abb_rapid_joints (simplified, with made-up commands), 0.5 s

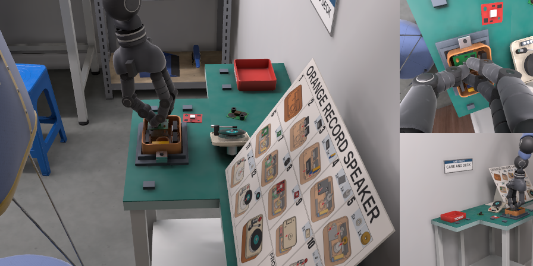R joints 143 2 -118 139 -47 14 -124, 455 44 863, 19 -9 -98, 94 -28 21, 0, tips 0 -6 175, 15 9 178, -15 4 176. Torso joints 483. Camera 511 -900 1505, 4 81 -59, 100 -5 0
MoveAbsJ [143.0,1.6,-118.3,139.0,-46.6,13.6,-123.6], v10, fine, tool0;
g_MoveTo 0.0;
Set_thumb [0.0,-5.8,174.7];
Set_index [15.2,9.4,178.1];
Set_middle [-15.2,3.6,176.1];
Set_torso [483.2];

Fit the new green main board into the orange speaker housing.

MoveAbsJ [142.6,0.5,-119.0,139.2,-46.2,12.1,-122.5], v30, fine, tool0;
Set_thumb [0.0,9.8,166.0];
Set_index [15.2,-6.3,170.5];
Set_middle [-15.2,-7.0,170.2];
Set_torso [482.2];
